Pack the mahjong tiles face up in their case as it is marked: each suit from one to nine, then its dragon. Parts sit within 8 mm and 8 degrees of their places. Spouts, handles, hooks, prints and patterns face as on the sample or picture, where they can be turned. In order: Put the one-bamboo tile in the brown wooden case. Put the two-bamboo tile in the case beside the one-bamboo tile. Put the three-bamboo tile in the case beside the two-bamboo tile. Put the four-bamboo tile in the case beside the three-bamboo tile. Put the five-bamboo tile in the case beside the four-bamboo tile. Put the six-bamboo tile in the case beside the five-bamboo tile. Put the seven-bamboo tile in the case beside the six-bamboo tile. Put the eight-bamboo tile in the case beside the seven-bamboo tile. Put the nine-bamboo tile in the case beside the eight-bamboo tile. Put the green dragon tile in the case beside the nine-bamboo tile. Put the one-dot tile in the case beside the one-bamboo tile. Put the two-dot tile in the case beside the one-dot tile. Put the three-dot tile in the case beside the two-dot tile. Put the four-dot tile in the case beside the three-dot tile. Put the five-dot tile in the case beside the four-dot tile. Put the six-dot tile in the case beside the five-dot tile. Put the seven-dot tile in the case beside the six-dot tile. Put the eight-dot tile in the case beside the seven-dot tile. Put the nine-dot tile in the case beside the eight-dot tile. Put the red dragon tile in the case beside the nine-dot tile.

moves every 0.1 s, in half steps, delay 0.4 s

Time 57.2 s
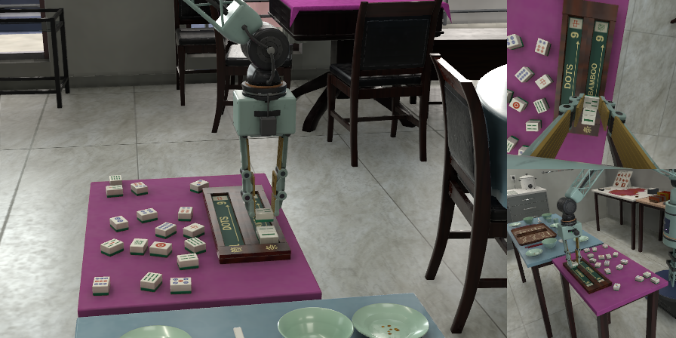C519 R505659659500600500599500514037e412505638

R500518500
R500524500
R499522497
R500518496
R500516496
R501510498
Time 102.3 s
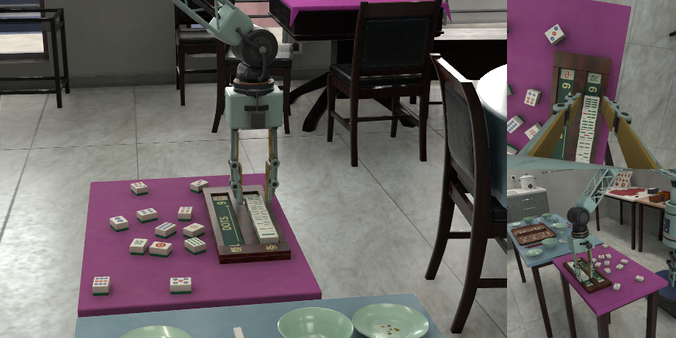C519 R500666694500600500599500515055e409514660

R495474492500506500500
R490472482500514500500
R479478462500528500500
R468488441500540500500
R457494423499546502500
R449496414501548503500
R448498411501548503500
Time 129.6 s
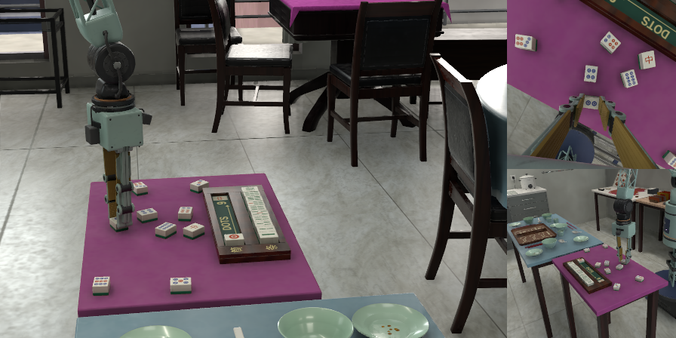C519 R426669671500600500551500414037e387474655

R533456487499476502500
R558468481499464502500
R581484474500456500500
R594494468501452498500
R603502464501450498500
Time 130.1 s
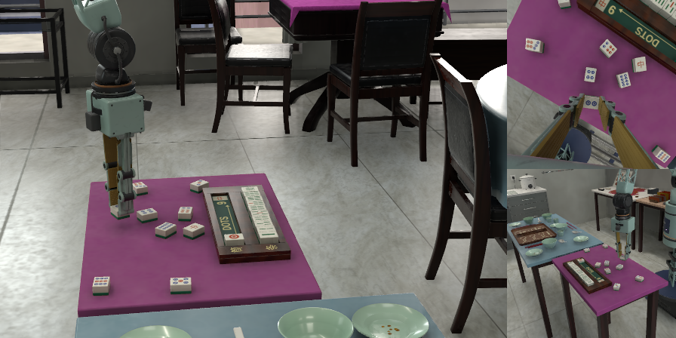C519 R428660670500600500556500417037e384468653

R603502464499450497500
R603502464500450496500
R603500464500450496500
R603500464500450496500
R600502464499450495500
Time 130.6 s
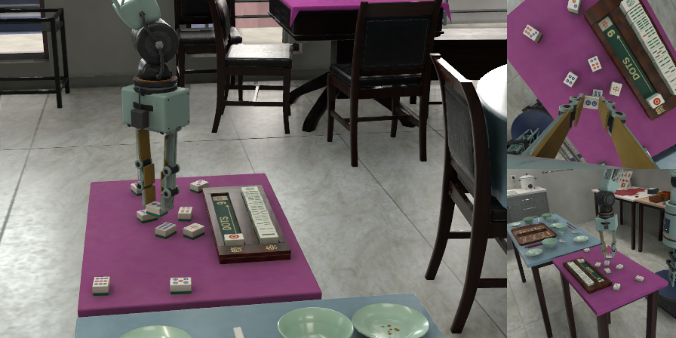C519 R451657662498600500585502448037e390472644

R591502468500452493500
R577504472500456493500
R551506481500468496500
R528508491500480496500
R511508497
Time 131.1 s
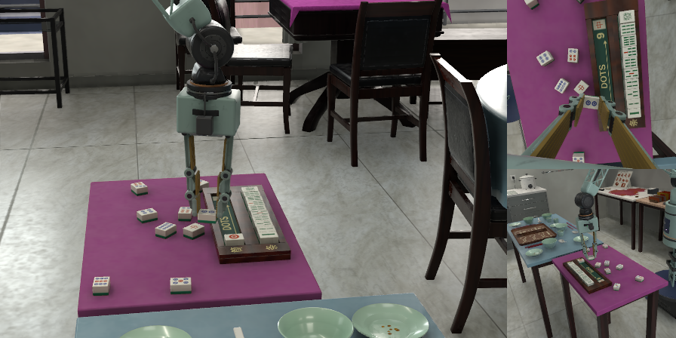C519 R478657653497600500600503493037e401484636

R503506499
R500504500498500499500
hold
hold
R499508502
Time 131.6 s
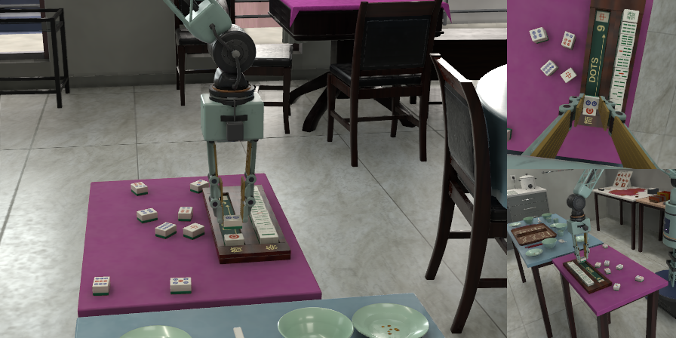C519 R488658649500600500599500514037e406491633

R500518500
R500524500
R499522497
R499518497
R500516496
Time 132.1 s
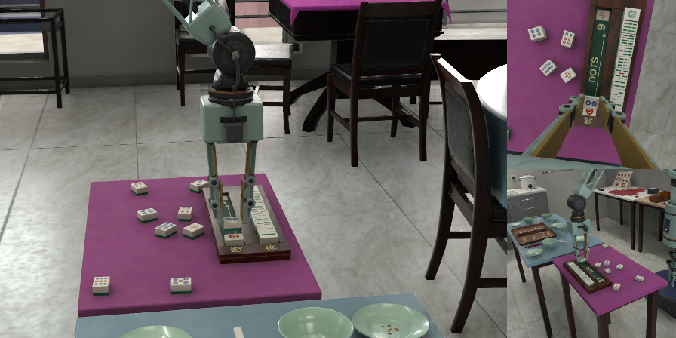C519 R488660649500600500599500514037e406492633

R501510498
R501506498
R500502500
hold
hold
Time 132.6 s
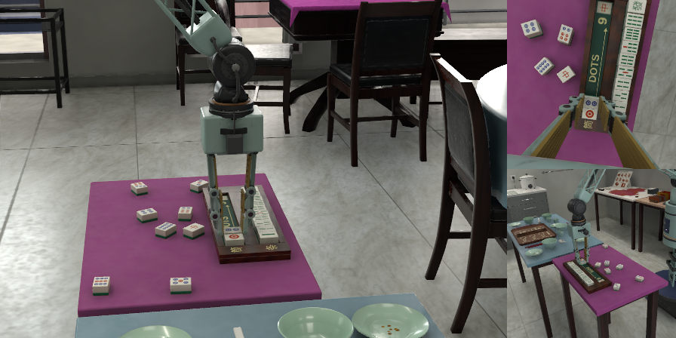C519 R488665648500600500599500514037e408495633

R500502500500500500517
hold
hold
R500500500
hold
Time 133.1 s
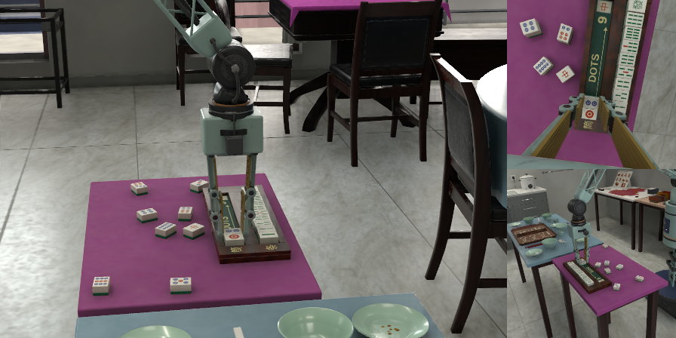C519 R488665648500600500599500514037e408495633

hold
R500496500
R500488500
R498480503500498500500
R497474512500494500500
R493476531500490500500
